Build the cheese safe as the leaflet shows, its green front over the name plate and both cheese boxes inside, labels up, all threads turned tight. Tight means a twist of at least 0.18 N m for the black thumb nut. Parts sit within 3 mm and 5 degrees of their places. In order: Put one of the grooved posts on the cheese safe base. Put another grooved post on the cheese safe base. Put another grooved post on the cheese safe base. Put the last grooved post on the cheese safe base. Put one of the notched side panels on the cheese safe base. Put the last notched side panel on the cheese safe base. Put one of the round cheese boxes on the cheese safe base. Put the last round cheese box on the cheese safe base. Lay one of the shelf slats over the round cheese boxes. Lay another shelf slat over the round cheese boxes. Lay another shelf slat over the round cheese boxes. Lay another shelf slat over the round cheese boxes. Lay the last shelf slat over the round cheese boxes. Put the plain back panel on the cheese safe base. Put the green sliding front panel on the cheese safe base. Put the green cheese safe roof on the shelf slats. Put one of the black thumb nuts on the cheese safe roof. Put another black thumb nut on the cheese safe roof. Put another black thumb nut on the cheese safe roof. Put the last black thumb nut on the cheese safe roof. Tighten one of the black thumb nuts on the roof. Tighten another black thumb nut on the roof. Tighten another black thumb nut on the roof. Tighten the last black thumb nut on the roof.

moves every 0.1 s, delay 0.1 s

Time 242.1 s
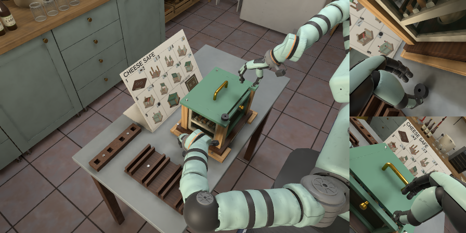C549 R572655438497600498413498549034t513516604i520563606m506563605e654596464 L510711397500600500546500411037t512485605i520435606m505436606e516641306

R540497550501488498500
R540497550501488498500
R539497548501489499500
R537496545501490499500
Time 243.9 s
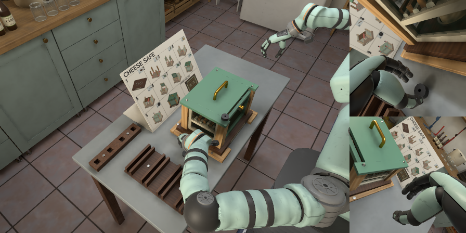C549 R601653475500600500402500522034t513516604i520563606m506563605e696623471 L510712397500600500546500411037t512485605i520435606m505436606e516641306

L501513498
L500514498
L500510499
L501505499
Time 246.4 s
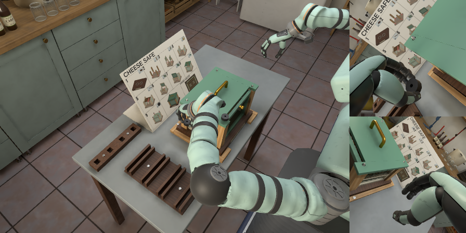C549 R601653475500600500402500522034t513516604i520563606m506563605e696623471 L511677408500600500570500429019t513478604i521445605m505447605e520622317

L501475521500484501500
L502483526500480501500
L502487530501477501500
L502488531501477501500
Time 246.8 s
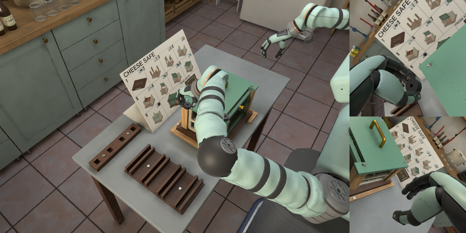C549 R601653475500600500402500522034t513516604i520563606m506563605e696623471 L511666417500600499586500449019t513478604i521445605m505447605e525615331

L502490525500480500500
L502492518500485501500
L501495509501492501500
hold
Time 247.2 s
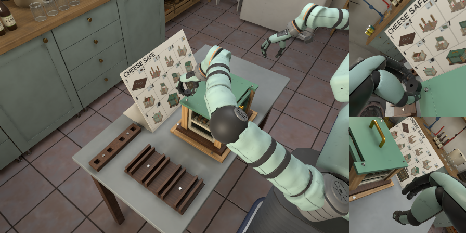C549 R601653476500600500402500522034t513516604i520563606m506563605e696623471 L512662428500600499597500475019t513478604i521445605m505447605e533611348

hold
hold
hold
hold
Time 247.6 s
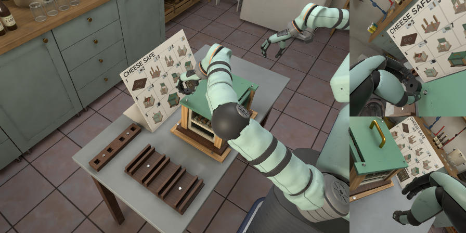C549 R601653475500600500402500522034t513516604i520563606m506563605e696623471 L511661430499600500598500479019t513478604i521445605m505447605e534611349

hold
L499499498
hold
hold
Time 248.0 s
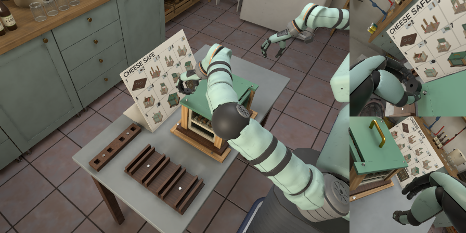C549 R601653475500600500402500522034t513516604i520563606m506563605e696623471 L511661430499600500598501479019t513478604i521445605m505447605e534611349

Li498509498m501504499
hold
L501503497501500500500
L501510496504500500500
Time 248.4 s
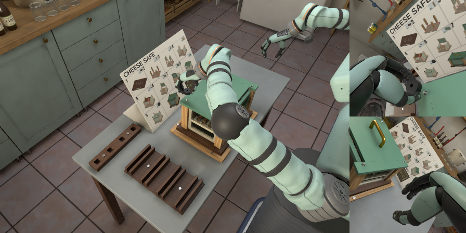C549 R601653475500600500402500522034t513516604i520563606m506563605e696623471 L511661430499600500598501479019t513478604i520445606m506446605e533611349

L501513496505500499500
L500510497
L500507498
L501506499
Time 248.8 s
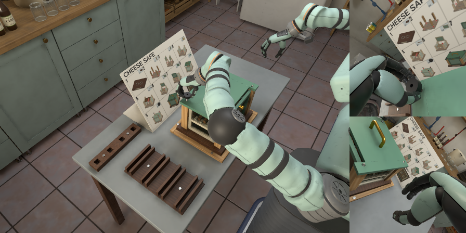C549 R601653475500600500402500522034t513516604i520563606m506563605e696623471 L511667429500600505598501479019t513478604i520445606m506446605e531613347

L501504499
hold
hold
L500499498500512500500
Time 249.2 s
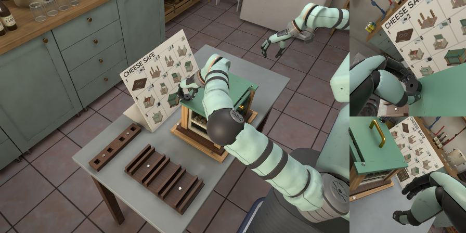C549 R601653475500600500402500522034t513516604i520563606m506563605e696623471 L511669429500600505598501479019t512478604i520445606m506446605e531614347

L500499498500525500500
L499499498500538500500
L500499499500550499500e479525471
L500499499500556499500
